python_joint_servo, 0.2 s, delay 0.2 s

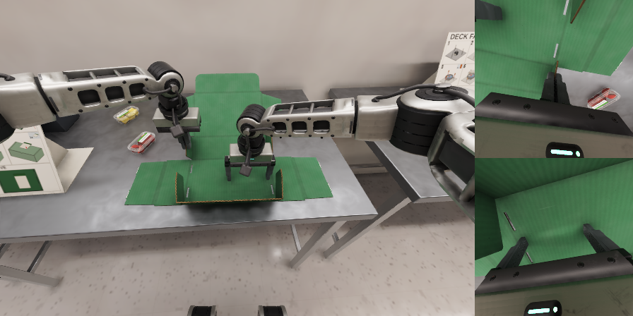R joints 82 15 -105 81 -95 72 -114, 458 -36 15, 0 0 -100, -4 100 0, 110. L joints 87 31 -97 81 -95 78 -127, 525 155 87, 7 0 -100, -3 100 0, 3. Torso joints 426. Base. Head 0 48. Camera 116 0 477, 67 0 -74, 0 -100 0
right.servo_j([1.431, 0.264, -1.836, 1.418, -1.664, 1.254, -1.991])
right.gripper.move(0.110)
left.servo_j([1.511, 0.547, -1.700, 1.415, -1.652, 1.360, -2.223])
left.gripper.move(0.003)
torso.move(0.426)
base.move(0.000, 0.000, 0.000)
head.move(-0.001, 0.839)

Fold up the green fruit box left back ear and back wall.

right.servo_j([1.403, 0.254, -1.849, 1.384, -1.677, 1.229, -1.999])
left.servo_j([1.460, 0.587, -1.724, 1.524, -1.636, 1.373, -2.167])
left.gripper.move(0.004)
torso.move(0.425)
